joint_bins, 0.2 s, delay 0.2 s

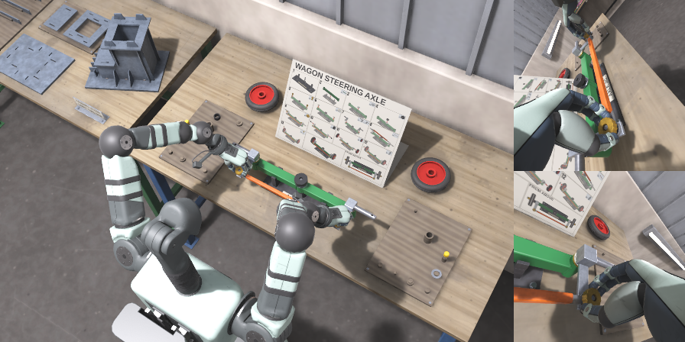R joints 149 1 27 123 45 -1 46, 485 -182 115, 5 1 -100, 80 -61 3, 19, tips 13 23 104, 21 54 105, 5 55 106, -9 36 47. L joints 145 29 9 107 -10 -31 -79, 487 179 116, 3 0 -100, -30 95 -1, 19, tips 13 -22 105, 21 -53 105, 5 -55 105, -8 -36 47. Torso joints 705. Base. Camera -189 -553 1743, 37 36 -86, 55 -83 -11

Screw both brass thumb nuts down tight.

110 116 125 87 153 72 164 14 128 128 128 128 128 128 128 128 128 128 128 128 113 116 129 102 112 86 97 14 128 128 128 128 128 128 128 128 128 128 128 128 128 128 128 128
